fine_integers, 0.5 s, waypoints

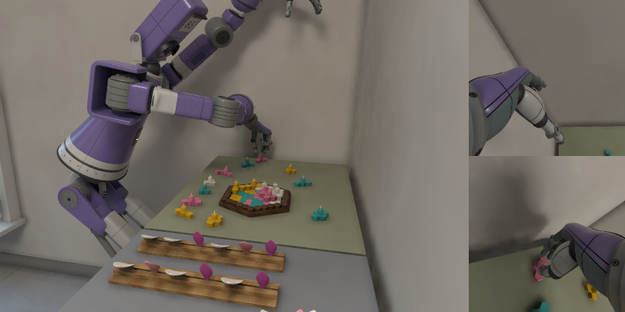R 491 241 851, 0 0 -100, 83 56 0, 21, tips 15 29 125, 24 65 126, 7 65 126, -10 40 66. L 634 136 1399, 22 -21 -95, -96 -22 -17, 96, tips 15 12 123, 21 -106 124, 4 -106 125, -13 -107 122. Base. Camera 507 -1271 1251, -8 96 -27, 100 9 1
49108,24120,85147,14752,27678,2,2139,1461,2881,12484,2417,6500,12594,670,6539,12552,-969,4008,6611,63402,13577,139936,23900,-19399,4861,9600,1506,1197,12309,2111,-10566,12424,398,-10619,12530,-1255,-10690,12154,0,0,0

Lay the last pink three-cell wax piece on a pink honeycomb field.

49068,24108,83037,14753,27683,-4,0,1466,3799,12391,2364,5313,12511,671,5654,12503,-950,4000,6556,63393,13583,139932,23901,-19401,4861,9600,1503,1196,12309,2112,-10563,12425,398,-10616,12531,-1257,-10692,12153,0,-1,0
